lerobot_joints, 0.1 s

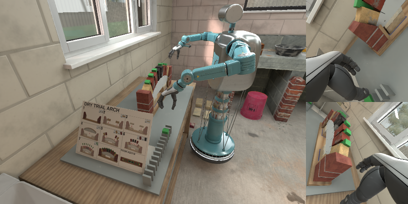R joints 83 81 -81 119 83 -39 -2, 475 -300 294, 22 6 -97, 75 62 21, 88, tips 15 -5 125, 21 99 126, 4 98 125. L joints 104 83 -115 86 89 -38 -11, 483 550 212, 0 16 -99, -98 20 3, 49, tips 15 -15 124, 21 -79 125, 4 -79 125. Torso joints 365. Base. Camera 446 1346 709, 14 -85 -50, -99 -15 -2
{"right_j1.pos": 82.6, "right_j2.pos": 81.4, "right_j3.pos": -80.9, "right_j4.pos": 118.6, "right_j5.pos": 83.2, "right_j6.pos": -38.8, "right_j7.pos": -2.0, "right_grip.pos": 92, "right_thumb_x.pos": 15.3, "right_thumb_y.pos": -4.7, "right_thumb_z.pos": 124.7, "right_index_x.pos": 21.4, "right_index_y.pos": 98.9, "right_index_z.pos": 125.7, "right_middle_x.pos": 3.9, "right_middle_y.pos": 98.2, "right_middle_z.pos": 125.4, "left_j1.pos": 104.1, "left_j2.pos": 83.1, "left_j3.pos": -114.6, "left_j4.pos": 86.0, "left_j5.pos": 89.2, "left_j6.pos": -38.5, "left_j7.pos": -10.5, "left_grip.pos": 52, "left_thumb_x.pos": 15.0, "left_thumb_y.pos": -14.6, "left_thumb_z.pos": 124.3, "left_index_x.pos": 21.3, "left_index_y.pos": -79.2, "left_index_z.pos": 125.4, "left_middle_x.pos": 3.7, "left_middle_y.pos": -79.0, "left_middle_z.pos": 125.1, "t1.pos": 364.5, "forward.pos": 0.0, "left.pos": 0.0, "turn_left.pos": 0.0}

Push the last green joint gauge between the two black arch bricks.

{"right_j1.pos": 82.8, "right_j2.pos": 81.4, "right_j3.pos": -80.8, "right_j4.pos": 118.7, "right_j5.pos": 83.3, "right_j6.pos": -39.0, "right_j7.pos": -2.0, "right_grip.pos": 92, "right_thumb_x.pos": 15.3, "right_thumb_y.pos": -4.6, "right_thumb_z.pos": 124.8, "right_index_x.pos": 21.3, "right_index_y.pos": 98.9, "right_index_z.pos": 125.7, "right_middle_x.pos": 4.0, "right_middle_y.pos": 98.4, "right_middle_z.pos": 125.4, "left_j1.pos": 102.3, "left_j2.pos": 79.2, "left_j3.pos": -119.6, "left_j4.pos": 72.8, "left_j5.pos": 104.7, "left_j6.pos": -33.6, "left_j7.pos": -26.8, "left_grip.pos": 52, "left_thumb_x.pos": 15.0, "left_thumb_y.pos": -14.5, "left_thumb_z.pos": 124.3, "left_index_x.pos": 21.3, "left_index_y.pos": -79.4, "left_index_z.pos": 125.4, "left_middle_x.pos": 3.7, "left_middle_y.pos": -78.7, "left_middle_z.pos": 125.0, "t1.pos": 363.3, "forward.pos": 0.0, "left.pos": 0.2, "turn_left.pos": 0.0}
